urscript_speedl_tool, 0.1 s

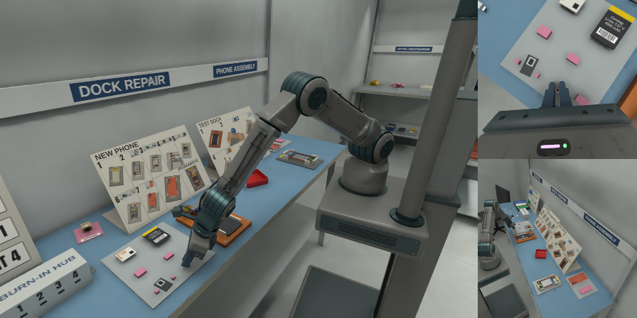R -161 584 576, -47 88 -1, -3 0 100, 8. Camera 614, -1 42 91, 100 1 0

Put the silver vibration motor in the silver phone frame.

speedl(in_tool([0.055, 0.067, -0.144, -0.04, -0.04, 0.13]), a=5)
rq_move(255)
